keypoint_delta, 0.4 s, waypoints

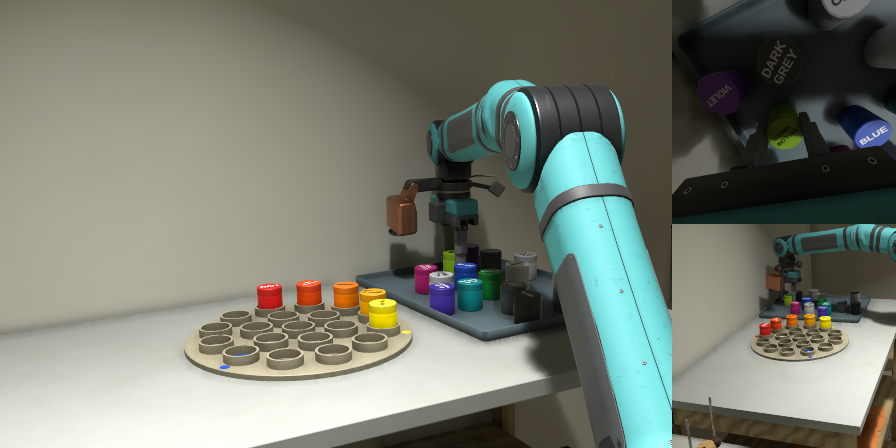R 211 324 1423, 0 100 0, 30 0 -95, 40. Camera 362, -1 17 99, 100 5 0

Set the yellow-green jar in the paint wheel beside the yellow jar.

R484437466504500494500499505
